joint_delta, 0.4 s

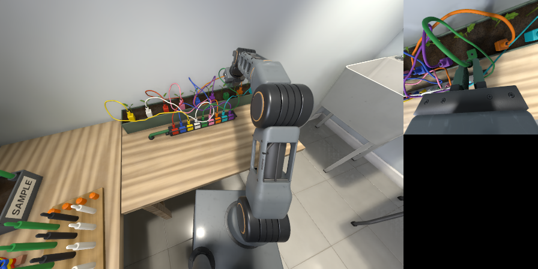R joints -1 30 74 7 47 -15, 673 26 193, 48 9 -87, 21 -98 1, 13. Torso joints 343. Base. Head 1 53. Camera 14 168 603, 60 1 -80, 2 -100 0

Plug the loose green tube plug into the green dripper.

R504503547519446487488 B500500500
